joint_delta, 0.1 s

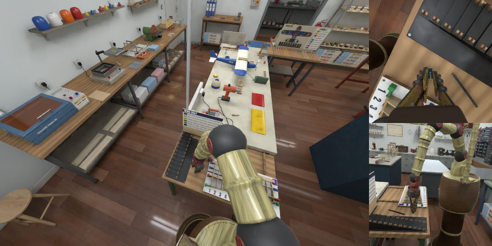R joints -47 29 43 93 0 14 -92, 363 353 40, 0 0 -100, 65 76 0, 11. Torso joints 416. Base. Camera 39 242 1040, 51 36 -78, 58 -82 0

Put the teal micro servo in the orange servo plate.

R500496499503500502500489 B500500500
